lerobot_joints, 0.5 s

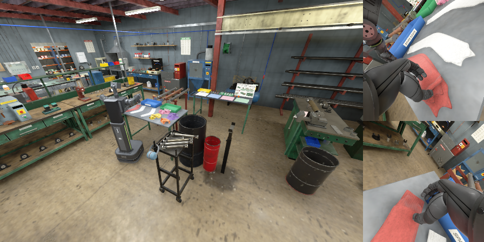R joints 90 4 -114 55 67 -49 67, 680 5 881, 0 0 -100, 100 3 0, 44, tips 12 11 104, 18 67 105, 4 68 105, -11 68 102, -23 70 92. L joints 88 56 -112 133 46 -44 46, 403 104 882, 1 0 -100, -67 74 0, 33, tips 13 -16 104, 18 -62 105, 4 -62 105, -11 -60 102, -24 -62 92. Torso joints 705. Base. Camera -1776 -1369 1990, 85 15 -51, 16 -99 -2
{"right_j1.pos": 89.6, "right_j2.pos": 3.7, "right_j3.pos": -113.9, "right_j4.pos": 55.4, "right_j5.pos": 67.5, "right_j6.pos": -49.0, "right_j7.pos": 66.6, "right_grip.pos": 55, "right_thumb_x.pos": 12.4, "right_thumb_y.pos": 10.5, "right_thumb_z.pos": 104.0, "right_index_x.pos": 17.7, "right_index_y.pos": 67.3, "right_index_z.pos": 105.2, "right_middle_x.pos": 3.8, "right_middle_y.pos": 67.6, "right_middle_z.pos": 105.2, "right_ring_x.pos": -10.8, "right_ring_y.pos": 68.1, "right_ring_z.pos": 102.3, "right_little_x.pos": -23.2, "right_little_y.pos": 69.9, "right_little_z.pos": 91.6, "left_j1.pos": 88.4, "left_j2.pos": 56.2, "left_j3.pos": -111.9, "left_j4.pos": 132.7, "left_j5.pos": 45.7, "left_j6.pos": -44.3, "left_j7.pos": 46.0, "left_grip.pos": 41, "left_thumb_x.pos": 12.7, "left_thumb_y.pos": -16.3, "left_thumb_z.pos": 104.0, "left_index_x.pos": 17.6, "left_index_y.pos": -62.3, "left_index_z.pos": 105.2, "left_middle_x.pos": 3.7, "left_middle_y.pos": -62.0, "left_middle_z.pos": 104.8, "left_ring_x.pos": -10.7, "left_ring_y.pos": -59.6, "left_ring_z.pos": 102.4, "left_little_x.pos": -23.6, "left_little_y.pos": -62.1, "left_little_z.pos": 92.4, "t1.pos": 705.1, "forward.pos": 0.0, "left.pos": 0.0, "turn_left.pos": 0.0}

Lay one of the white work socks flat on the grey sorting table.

{"right_j1.pos": 97.8, "right_j2.pos": 15.7, "right_j3.pos": -113.0, "right_j4.pos": 77.3, "right_j5.pos": 64.8, "right_j6.pos": -55.0, "right_j7.pos": 73.7, "right_grip.pos": 55, "right_thumb_x.pos": 12.5, "right_thumb_y.pos": 10.6, "right_thumb_z.pos": 104.1, "right_index_x.pos": 17.8, "right_index_y.pos": 67.3, "right_index_z.pos": 105.2, "right_middle_x.pos": 3.8, "right_middle_y.pos": 67.5, "right_middle_z.pos": 105.2, "right_ring_x.pos": -10.9, "right_ring_y.pos": 67.8, "right_ring_z.pos": 102.5, "right_little_x.pos": -22.9, "right_little_y.pos": 69.4, "right_little_z.pos": 91.4, "left_j1.pos": 95.6, "left_j2.pos": 53.7, "left_j3.pos": -108.8, "left_j4.pos": 133.5, "left_j5.pos": 57.8, "left_j6.pos": -47.0, "left_j7.pos": 42.3, "left_grip.pos": 54, "left_thumb_x.pos": 12.8, "left_thumb_y.pos": -10.6, "left_thumb_z.pos": 103.9, "left_index_x.pos": 17.6, "left_index_y.pos": -67.3, "left_index_z.pos": 105.1, "left_middle_x.pos": 3.7, "left_middle_y.pos": -66.4, "left_middle_z.pos": 104.7, "left_ring_x.pos": -10.7, "left_ring_y.pos": -67.6, "left_ring_z.pos": 102.4, "left_little_x.pos": -22.6, "left_little_y.pos": -70.1, "left_little_z.pos": 91.4, "t1.pos": 705.2, "forward.pos": -0.1, "left.pos": 0.2, "turn_left.pos": 0.0}
